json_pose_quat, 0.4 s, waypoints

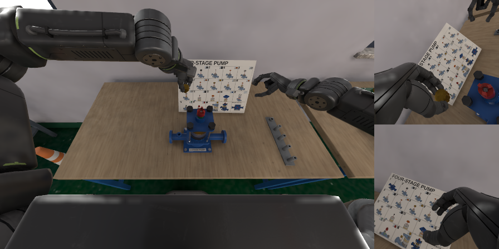R 517 -283 1092, 30 50 -81, 94 0 34, 38, tips 13 14 104, 20 65 105, 5 64 105, -8 34 55, -17 33 50. L 463 5 1153, 1 -1 -100, -90 45 -1, 19, tips 13 -22 104, 20 -54 106, 6 -53 105, -8 -36 47, -18 -35 43. Base. Head 0 57. Camera 123 -2 1439, 54 0 -84, 0 -100 0
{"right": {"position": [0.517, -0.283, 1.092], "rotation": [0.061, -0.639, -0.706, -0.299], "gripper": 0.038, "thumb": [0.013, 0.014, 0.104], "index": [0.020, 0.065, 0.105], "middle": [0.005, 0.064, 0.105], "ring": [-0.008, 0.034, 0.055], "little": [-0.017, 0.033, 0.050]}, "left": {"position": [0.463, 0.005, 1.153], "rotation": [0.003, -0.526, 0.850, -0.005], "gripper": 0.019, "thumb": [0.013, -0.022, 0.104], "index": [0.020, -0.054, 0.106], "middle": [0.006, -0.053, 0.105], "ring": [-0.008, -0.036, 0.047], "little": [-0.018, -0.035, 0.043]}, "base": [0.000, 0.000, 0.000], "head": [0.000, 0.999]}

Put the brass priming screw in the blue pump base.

{"right": {"position": [0.517, -0.282, 1.092], "thumb": [0.013, 0.013, 0.104], "ring": [-0.008, 0.035, 0.055]}, "left": {"position": [0.426, 0.045, 1.059], "rotation": [0.000, -0.532, 0.847, 0.002], "gripper": 0.004, "thumb": [0.016, -0.041, 0.098], "index": [0.018, -0.042, 0.102], "middle": [0.005, -0.046, 0.102], "little": [-0.018, -0.034, 0.043]}}
